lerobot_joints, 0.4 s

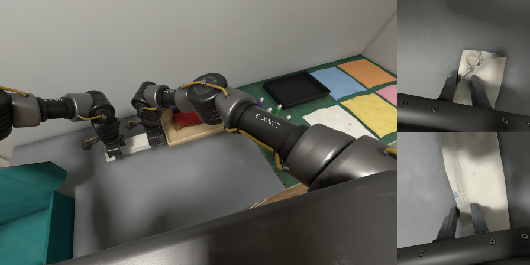R joints 76 -17 -112 40 -60 11 54, 555 94 16, -2 18 -98, 99 14 0, 27. L joints 86 19 -124 82 -64 -2 73, 537 247 16, -2 17 -99, 99 14 1, 27. Torso joints 789. Base. Head -14 55. Camera 119 -17 674, 56 -14 -82, -24 -97 0
{"right_j1.pos": 76.2, "right_j2.pos": -16.9, "right_j3.pos": -111.7, "right_j4.pos": 40.5, "right_j5.pos": -59.8, "right_j6.pos": 10.6, "right_j7.pos": 53.8, "right_grip.pos": 25, "left_j1.pos": 86.1, "left_j2.pos": 18.6, "left_j3.pos": -124.1, "left_j4.pos": 82.0, "left_j5.pos": -63.8, "left_j6.pos": -2.3, "left_j7.pos": 73.2, "left_grip.pos": 25, "t1.pos": 789.4, "forward.pos": 0.0, "left.pos": 0.0, "turn_left.pos": 0.0, "pan.pos": -13.9, "tilt.pos": 55.1}

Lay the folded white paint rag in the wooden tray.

{"right_j1.pos": 76.0, "right_j2.pos": -18.0, "right_j3.pos": -112.6, "right_j4.pos": 37.7, "right_j5.pos": -59.7, "right_j6.pos": 12.4, "right_j7.pos": 52.7, "right_grip.pos": 20, "left_j1.pos": 86.0, "left_j2.pos": 18.3, "left_j3.pos": -124.2, "left_j4.pos": 80.8, "left_j5.pos": -63.8, "left_j6.pos": -1.6, "left_j7.pos": 72.4, "left_grip.pos": 19, "t1.pos": 789.2, "forward.pos": 0.2, "left.pos": 0.0, "turn_left.pos": 0.0, "pan.pos": -13.9, "tilt.pos": 55.1}
